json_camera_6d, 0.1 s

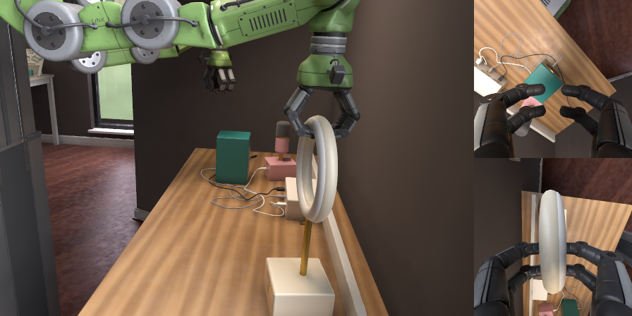R 148 -36 707, -5 95 30, -100 -3 -6, 18, tips 19 -18 129, 18 16 128, -18 16 129, -18 -18 129. L -67 -235 1397, -4 95 30, -61 -27 75, 21, tips 18 18 130, 18 -19 130, -18 -18 130, -18 18 130. Base. Camera 1292, 4 -95 -30
{"right": {"position": [0.148, -0.036, 0.707], "rotation": [0.048, 0.307, -0.951, -0.998, -0.028, -0.059], "gripper": 0.018, "thumb": [0.019, -0.018, 0.129], "index": [0.018, 0.016, 0.128], "middle": [-0.018, 0.016, 0.129], "ring": [-0.018, -0.018, 0.129]}, "left": {"position": [-0.067, -0.235, 1.397], "rotation": [-0.794, 0.155, -0.588, -0.607, -0.265, 0.749], "gripper": 0.021, "thumb": [0.018, 0.018, 0.130], "index": [0.018, -0.019, 0.130], "middle": [-0.018, -0.018, 0.130], "ring": [-0.018, 0.018, 0.130]}, "base": [0.000, 0.000, 0.000]}

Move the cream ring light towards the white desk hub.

{"right": {"position": [0.148, -0.040, 0.706], "rotation": [0.048, 0.306, -0.951, -0.998, -0.025, -0.059], "gripper": 0.003, "thumb": [0.019, -0.002, 0.119], "index": [0.018, -0.010, 0.112], "middle": [-0.018, -0.010, 0.112], "ring": [-0.018, 0.008, 0.112]}, "left": {"position": [-0.068, -0.236, 1.397], "rotation": [-0.794, 0.155, -0.588, -0.607, -0.264, 0.750], "gripper": 0.021, "thumb": [0.018, 0.019, 0.130], "index": [0.018, -0.020, 0.131], "middle": [-0.018, -0.018, 0.130], "ring": [-0.018, 0.018, 0.130]}, "base": [0.000, 0.000, 0.000]}
